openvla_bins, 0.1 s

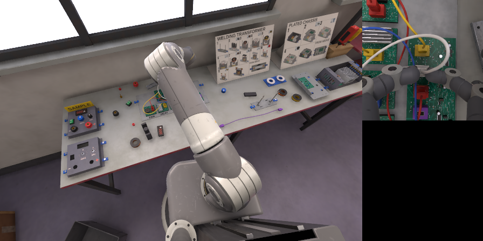R -105 -186 1031, -47 54 70, -30 -84 45, 7, tips 0 -16 159, 30 94 177, 0 14 161, -30 94 176. Base. Camera 852, 0 -50 -87

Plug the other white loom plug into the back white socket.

128 128 128 128 128 128 0 128 130 126 128 128 128 128 125 124 128 128 128 128 128 128
